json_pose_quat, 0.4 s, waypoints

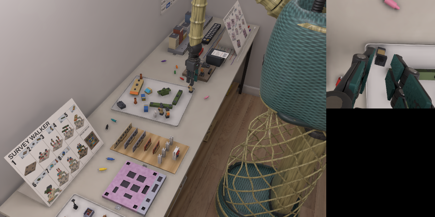R 574 -215 105, 0 0 -100, 31 95 0, 30. Base. Camera 292 1290 1188, 23 -72 -66, -95 -30 1
{"arm": {"position": [0.574, -0.215, 0.105], "rotation": [0.000, -0.158, -0.987, 0.001], "gripper": 0.030}, "base": [0.000, 0.000, 0.000]}

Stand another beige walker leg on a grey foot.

{"arm": {"position": [0.574, -0.216, 0.080]}}
